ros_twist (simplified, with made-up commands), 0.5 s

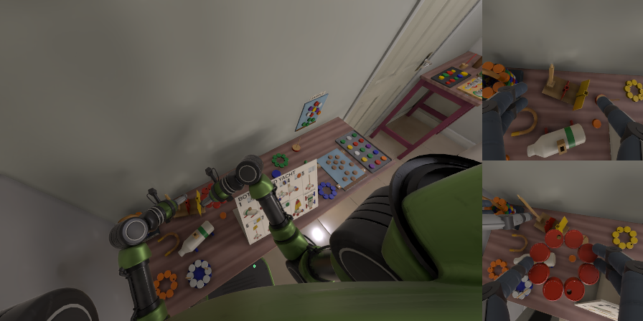R 392 12 1143, 35 30 -89, 53 -84 -7, 84, tips 0 -50 145, 12 50 147, -12 52 146. L 419 184 1094, 56 4 -83, 20 -98 9, 99, tips 0 59 145, 12 -57 147, -12 -57 146. Base. Camera 100 -18 1783, 53 -15 -83, -27 -96 0

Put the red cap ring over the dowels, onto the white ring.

right_twist: {linear: {x: -0.136, y: 0.058, z: -0.099}, angular: {x: -0.11, y: -0.11, z: 0.66}}
right_gripper: {position: 0.069}
right_thumb: {thumb_x: 0.000, thumb_y: 0.000, thumb_z: 0.000}
right_index: {index_x: 0.000, index_y: 0.000, index_z: 0.000}
right_middle: {middle_x: 0.000, middle_y: 0.000, middle_z: 0.000}
left_twist: {linear: {x: -0.001, y: 0.000, z: 0.000}, angular: {x: 0.00, y: 0.00, z: 0.00}}
left_gripper: {position: 0.099}
left_thumb: {thumb_x: 0.000, thumb_y: 0.000, thumb_z: 0.000}
left_index: {index_x: 0.000, index_y: 0.000, index_z: 0.000}
left_middle: {middle_x: 0.000, middle_y: 0.000, middle_z: 0.000}
cmd_vel: {linear: {x: 0.000, y: 0.000}, angular: {z: 0.000}}
